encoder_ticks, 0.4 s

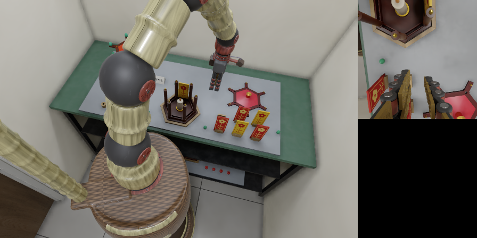R joints 47 14 35 92 1 39 -113, 404 -397 231, 0 1 -100, 91 -42 0, 22. Torso joints 344. Base. Camera -259 -82 1039, 52 -11 -84, -19 -98 2
2584,2207,2449,3094,2058,2492,760,22,344,0,0,2048

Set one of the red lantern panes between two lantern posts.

2688,2266,2447,3044,2049,2483,663,22,344,0,0,2048
